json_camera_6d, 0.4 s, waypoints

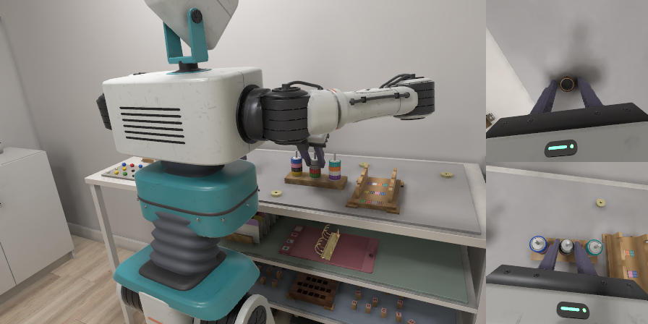R 244 2 1118, 37 58 72, 85 11 -52, 37. L -15 16 1323, 21 88 44, 69 19 -70, 54. Base. Camera 476, -9 -94 -33
{"right": {"position": [0.244, 0.002, 1.118], "rotation": [0.378, -0.806, 0.455, 0.849, 0.106, -0.517], "gripper": 0.037}, "left": {"position": [-0.015, 0.016, 1.323], "rotation": [0.697, -0.445, 0.562, 0.686, 0.186, -0.704], "gripper": 0.054}, "base": [0.000, 0.000, 0.000]}

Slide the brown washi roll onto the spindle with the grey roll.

{"right": {"position": [0.244, 0.001, 1.118], "rotation": [0.378, -0.806, 0.455, 0.850, 0.107, -0.516], "gripper": 0.048}, "left": {"position": [-0.015, 0.015, 1.322], "rotation": [0.697, -0.446, 0.561, 0.685, 0.186, -0.704], "gripper": 0.035}, "base": [0.000, 0.000, 0.000]}
